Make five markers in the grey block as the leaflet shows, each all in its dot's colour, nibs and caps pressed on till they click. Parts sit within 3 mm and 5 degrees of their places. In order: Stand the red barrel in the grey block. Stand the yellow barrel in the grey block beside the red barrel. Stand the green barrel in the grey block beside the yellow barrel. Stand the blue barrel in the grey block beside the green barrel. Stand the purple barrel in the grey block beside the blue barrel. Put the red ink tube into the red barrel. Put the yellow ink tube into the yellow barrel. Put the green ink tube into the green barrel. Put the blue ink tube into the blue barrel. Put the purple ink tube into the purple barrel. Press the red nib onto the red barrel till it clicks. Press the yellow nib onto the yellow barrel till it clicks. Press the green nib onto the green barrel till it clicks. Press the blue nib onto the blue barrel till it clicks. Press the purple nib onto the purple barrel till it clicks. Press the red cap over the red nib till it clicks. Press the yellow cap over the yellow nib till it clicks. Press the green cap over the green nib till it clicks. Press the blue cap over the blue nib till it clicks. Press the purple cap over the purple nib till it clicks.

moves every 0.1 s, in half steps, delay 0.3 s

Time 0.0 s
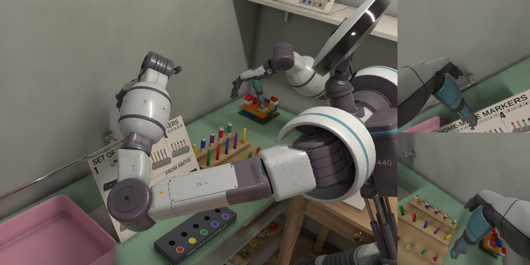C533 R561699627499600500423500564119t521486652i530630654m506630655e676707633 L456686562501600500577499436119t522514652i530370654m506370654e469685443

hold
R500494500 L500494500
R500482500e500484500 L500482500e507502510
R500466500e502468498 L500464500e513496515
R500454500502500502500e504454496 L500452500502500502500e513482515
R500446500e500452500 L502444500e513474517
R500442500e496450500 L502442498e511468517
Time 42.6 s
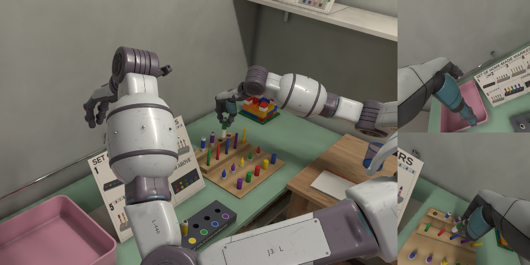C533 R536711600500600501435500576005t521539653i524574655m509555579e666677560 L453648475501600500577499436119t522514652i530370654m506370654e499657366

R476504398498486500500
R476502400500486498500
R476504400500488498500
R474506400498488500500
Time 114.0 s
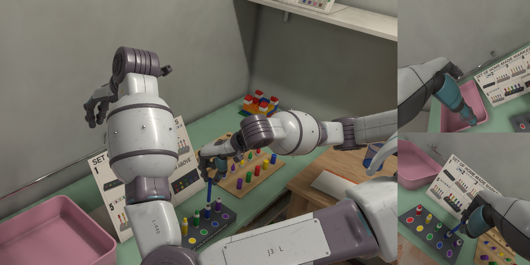C533 R520708505497600502416496554000t521545653i524572655m509556579e641686547 L453648475501600500577499436119t522514652i530370654m506370654e499657366

hold
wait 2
R500508500
R502516500
R502518500
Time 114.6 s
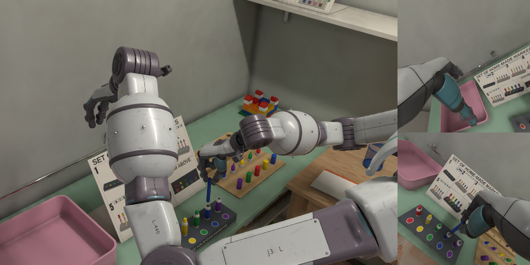C533 R520708505497600502416496554000t521545653i524572655m509556579e641686547 L453648475501600500577499436119t522514652i530370654m506370654e499657366

R502516500
R500510500
hold
hold
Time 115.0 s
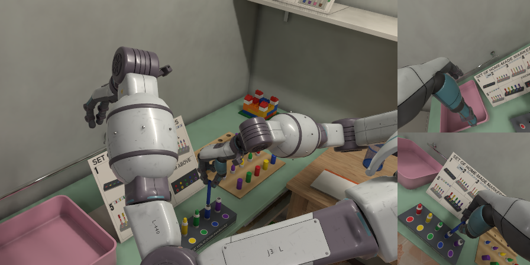C533 R520711505497600502416496554000t521545653i524572655m509556579e642687546 L453648475501600500577499436119t522514652i530370654m506370654e499657366

hold
hold
hold
R502500500502500500500
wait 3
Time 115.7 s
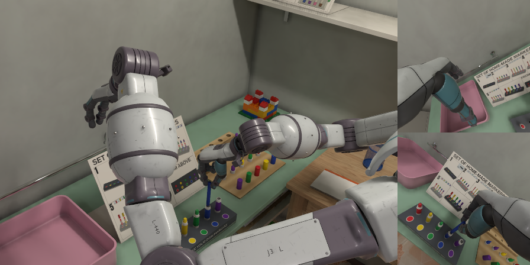C533 R520712505497600502416496554000t521545653i524572655m509556579e643688546 L453648475501600500577499436119t522514652i530370654m506370654e499657366

R500504500
R502510500
R502518500
R500524500
R500534500
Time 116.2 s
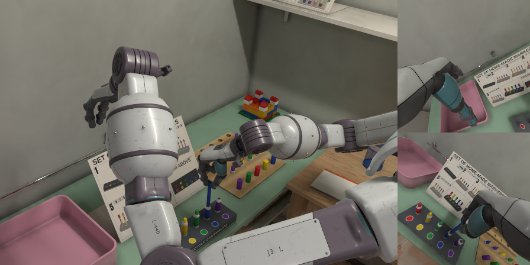C533 R520713505497600503416496554000t521545653i524572655m509556579e643688546 L453648475501600500577499436119t522514652i530370654m506370654e499657366

R500544500e514510495
R500550500e516512495
R500550500500500502500e516514493
R502554498e515516491
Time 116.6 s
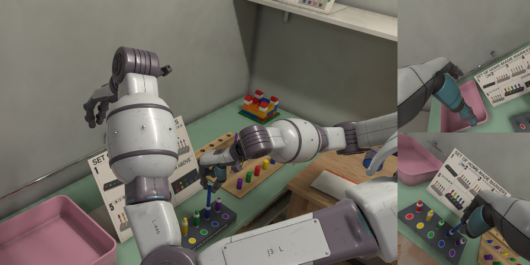C533 R520718505497600503416496554000t521545653i524572655m509556579e644690545 L453648475501600500577499436119t522514652i530370654m506370654e499657366

R502546500
R500534500
R500524500t502509498
R500512498
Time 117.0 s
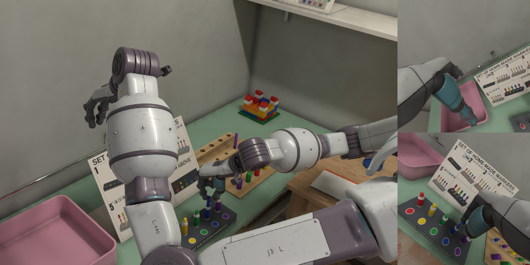C533 R521729505496600503416496554000t521545653i524572655m509556579e647693543 L453648475501600500577499436119t522514652i530370654m506370654e499657366

R500504500
hold
hold
Rt501507498i501493498
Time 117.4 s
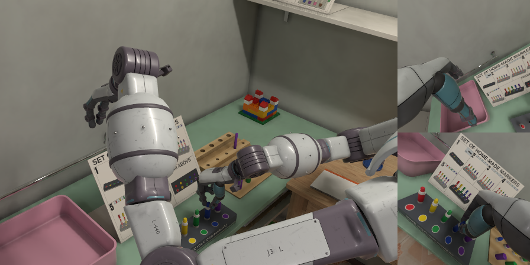C533 R520735505496600503416495554000t521544653i524572655m509556579e649695542 L453648475501600500577499436119t522514652i530370654m506370654e499657366

R500504500t500502499i500498499
Rt500499500i500501500
R500502500
R500500500t500499500i500501500
R500498500t500499500
R500488500t500497500i499503500
